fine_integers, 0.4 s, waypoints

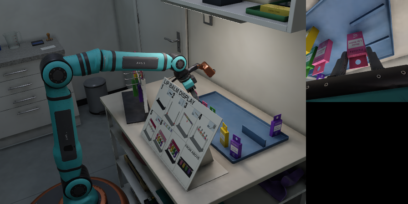R 723 -154 89, 38 -18 -91, 42 91 0, 45. Base. Camera -151 -1142 809, 46 74 -49, 82 -56 -8
72255,-15359,8945,5758,26499,-1317,4508,0,0,0

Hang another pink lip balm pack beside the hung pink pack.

66742,-7407,20417,5753,26498,-1324,4332,2,-1,0
